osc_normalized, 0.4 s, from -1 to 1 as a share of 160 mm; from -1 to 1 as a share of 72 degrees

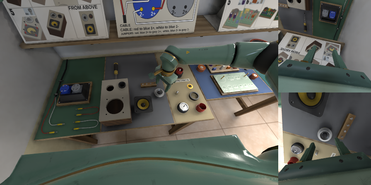R 455 -168 96, -1 0 -100, 84 55 -1, 66. L 578 422 473, 23 -11 -97, 3 99 -11, 53. Base. Head -5 59. Camera 127 -6 596, 51 -4 -86, -9 -100 0

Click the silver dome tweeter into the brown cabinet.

[0.008, -0.002, -0.203, -0.001, 0.002, -0.015, -0.19, 0.000, 0.000, 0.000, 0.000, 0.000, 0.000, 0.03, 0.000, 0.000, 0.000, 0.000, 0.000]
